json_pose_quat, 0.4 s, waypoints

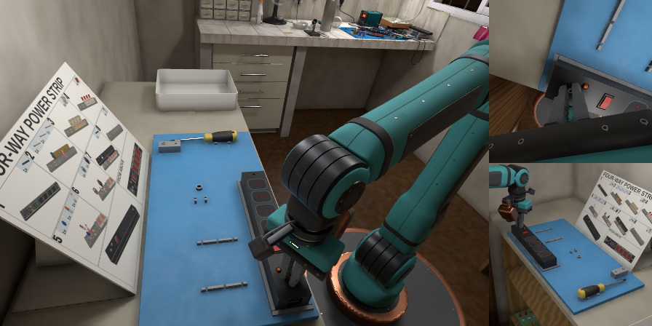R 459 222 64, 0 0 -100, 66 -75 0, 8. Camera 601 490 514, -12 -78 -61, -99 9 9
{"arm": {"position": [0.459, 0.222, 0.064], "rotation": [0.000, -0.935, -0.355, 0.000], "gripper": 0.008}}

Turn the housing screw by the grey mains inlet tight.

{"arm": {"position": [0.459, 0.221, 0.064], "rotation": [0.000, -0.751, -0.660, 0.001], "gripper": 0.023}}
